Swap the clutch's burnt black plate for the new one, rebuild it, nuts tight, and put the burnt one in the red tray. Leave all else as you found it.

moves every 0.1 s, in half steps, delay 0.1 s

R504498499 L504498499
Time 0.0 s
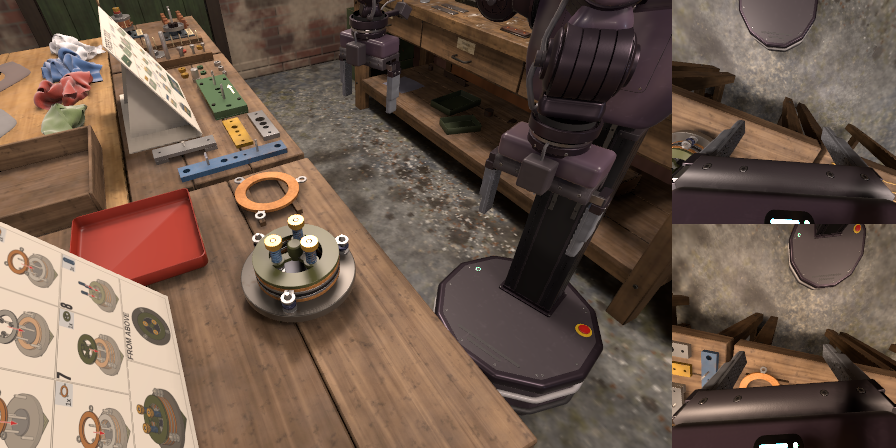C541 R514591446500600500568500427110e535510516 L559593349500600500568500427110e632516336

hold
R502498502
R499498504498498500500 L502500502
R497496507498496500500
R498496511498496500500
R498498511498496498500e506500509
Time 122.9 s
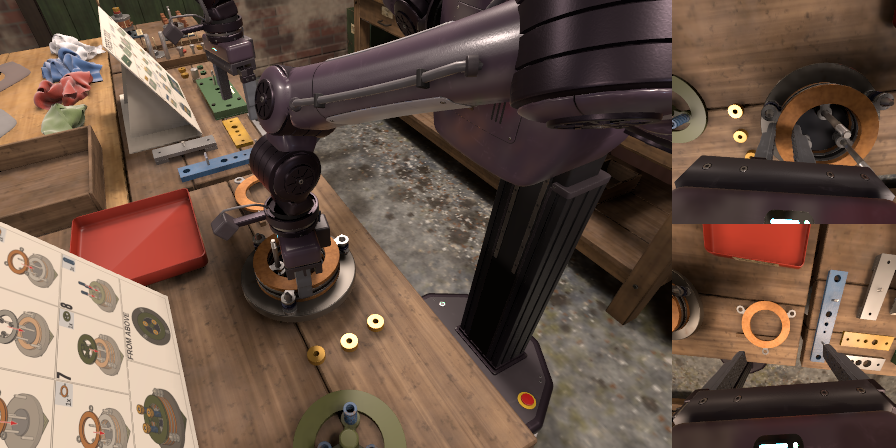C541 R451587439500600500441500581110e496512497 L483619350500600500476500597022e537518308

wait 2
L502488500
L502478500
L502466500
L504458499
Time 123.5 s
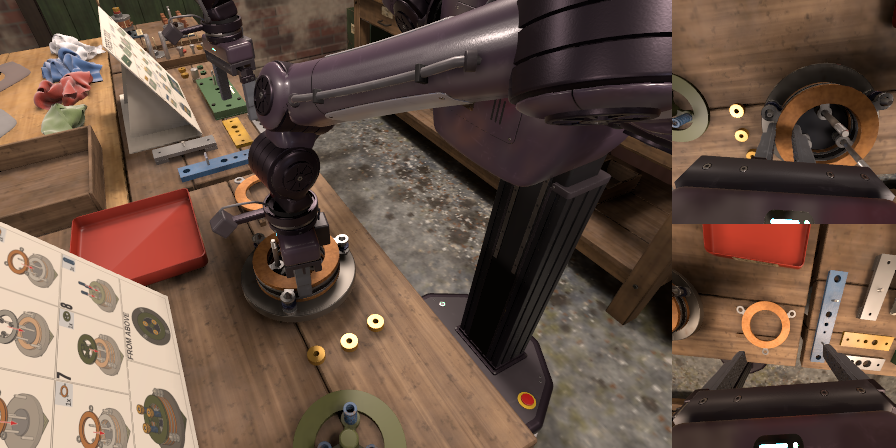C541 R450587439500600500441500581110e496512497 L482616350501600499476501597022e538516309

L504444499
L502436500
L504440497
R503500495500500500460 L507452495
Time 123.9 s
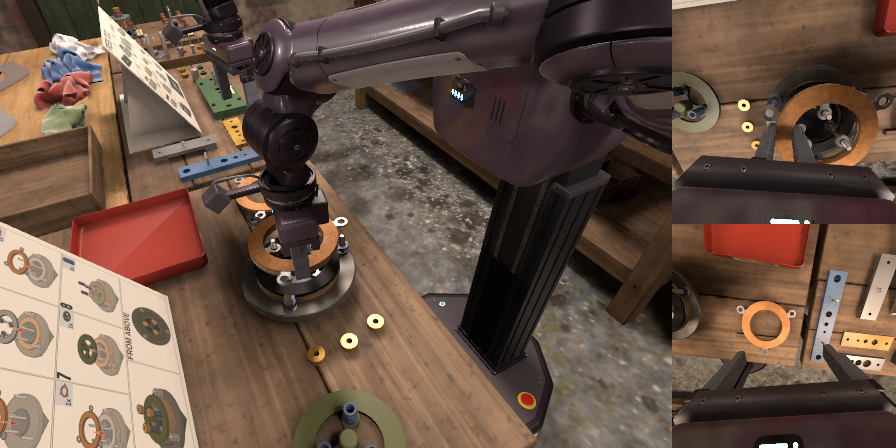C541 R450587439500600500441500581110e496512497 L483604350500600499476501597022e541511309

R508502480500500500460 L517468482
R517506460500500500460 L526482468
R526512434 L539492451
R530516415 L549494441
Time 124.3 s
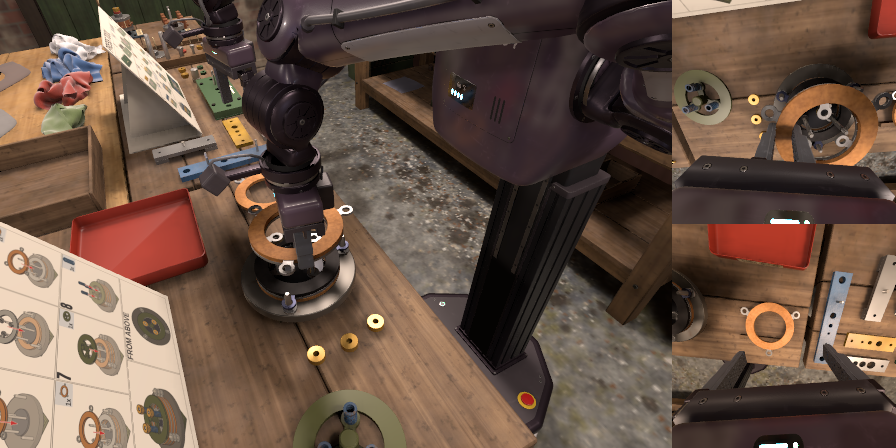C541 R452588433500600500441500581109e493510492 L486600345500600499476501597022e548509303

R532518406500500500460e471478434 L558494433e562500451
R534520404500500500460e471480426 L561494429e570502451
R534520406500500500460e468488423 L561492429e572508453
R534520406498500500474e470494420 L563492428e575512457
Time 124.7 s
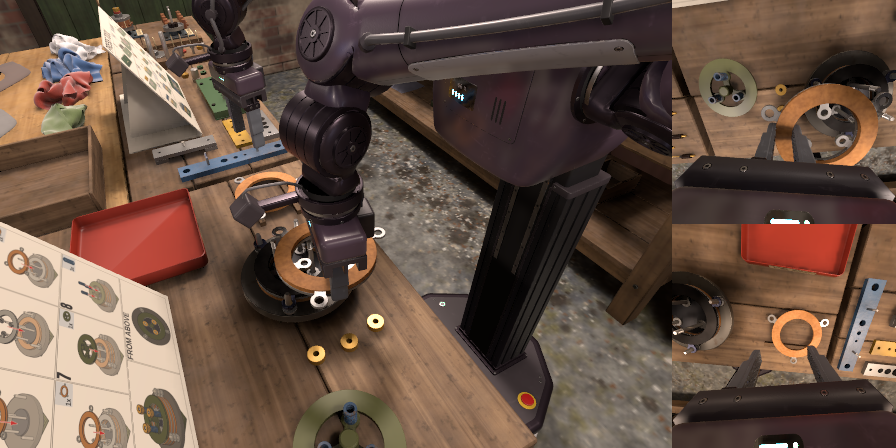C541 R460593409501600501441500581044e486506476 L501600327500600499476501597022e563510292

R532520404e473496416 L561494429e578514462
R532520404e478500411 L560494431e575518467
R532520406 L551494439e564520473
R529520411500502500500 L543494451e551518482
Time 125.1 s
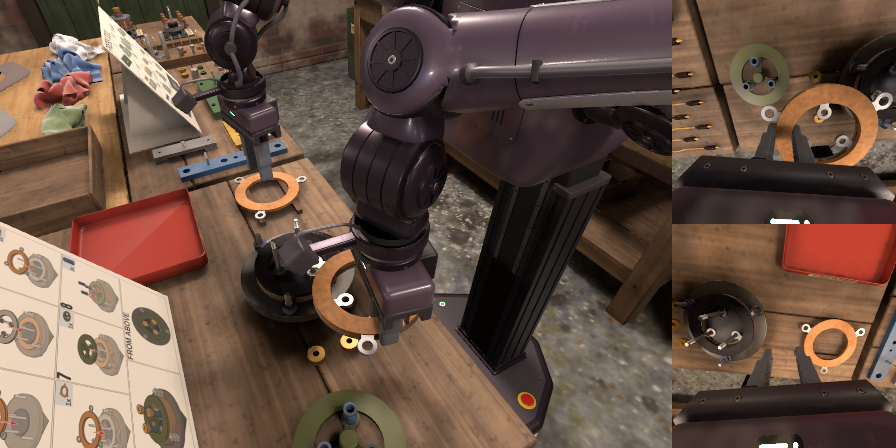C541 R467598387500600501441500581033e482506457 L513600312500600499476500597022e580513285

R523524430 L530494466
R515532454498500500500 L521494482
R508546480 L509494496
R502558500 L503494504
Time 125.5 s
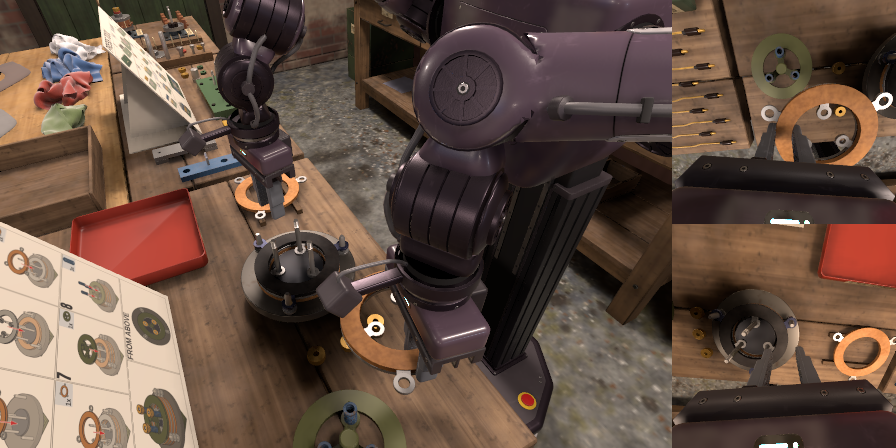C541 R470605375500600501441499581033e479509445 L518600306500600499476501597022e587516283

R501554504
R501540504 L501494504504500501500
R502522502
hold
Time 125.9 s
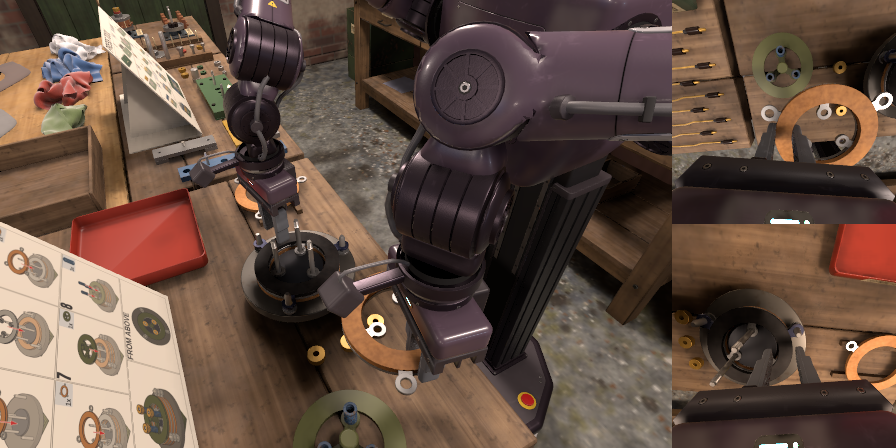C541 R470616375500600500441500581033e477514443 L518600306500600500476500597022e587516283

hold
R501498506
hold
hold
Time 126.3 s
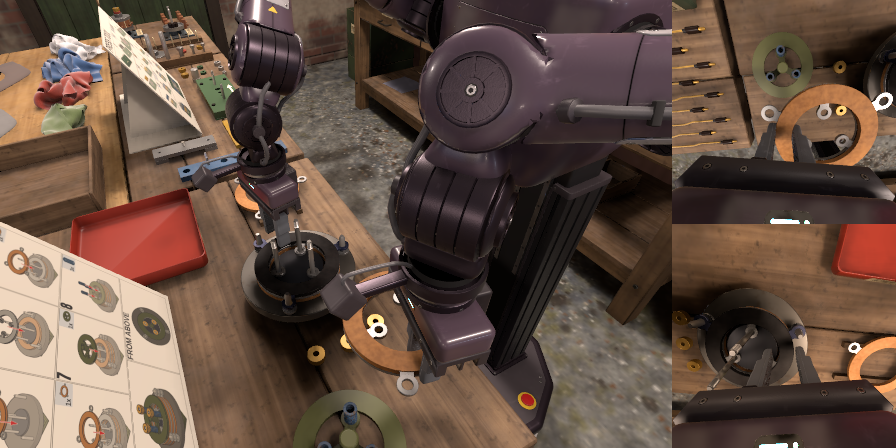C541 R470616375500600500441500581033e477514443 L518600306500600500476500597022e587516283

R501498504 L501494504
R499498506 L499494506
hold
hold
